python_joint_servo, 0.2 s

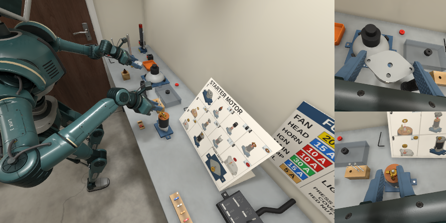R joints 48 76 -46 116 -119 50 29, 533 -331 198, 75 19 -64, 24 -97 -1, 24. L joints 56 24 -57 115 -165 97 60, 545 86 197, 80 2 -60, 1 -100 -2, 85. Torso joints 412. Base. Camera 377 -803 673, 28 64 -71, 93 -37 3
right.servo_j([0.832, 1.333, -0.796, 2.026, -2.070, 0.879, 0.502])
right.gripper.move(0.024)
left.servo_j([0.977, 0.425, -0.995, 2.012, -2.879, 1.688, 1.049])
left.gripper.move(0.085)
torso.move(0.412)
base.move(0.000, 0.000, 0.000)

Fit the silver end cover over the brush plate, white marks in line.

left.servo_j([1.041, 0.397, -1.069, 1.999, -2.865, 1.741, 1.149])
left.gripper.move(0.080)
